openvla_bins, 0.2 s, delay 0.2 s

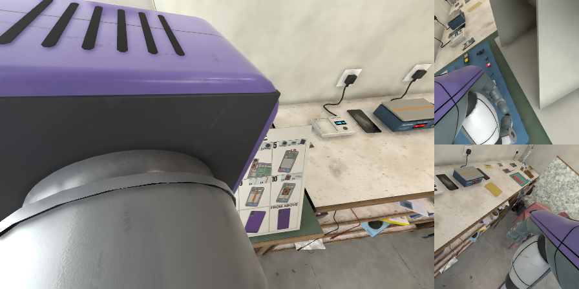R 300 71 112, 0 64 76, 94 -26 22, 96, tips 15 -12 123, 21 106 124, 4 106 125, -13 107 122. L -142 70 575, -5 69 72, -99 7 -13, 0, tips 17 -36 106, 19 -56 108, 7 -43 70, -10 -40 63. Base. Head 70 50. Camera 1397, 0 -65 -76

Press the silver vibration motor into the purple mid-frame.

128 128 128 128 128 128 255 128 128 128 128 128 128 128 128 128 128 128 128 104 149 111 126 125 130 1 128 128 128 128 128 128 128 128 128 128 128 128 128 128 128 128 128
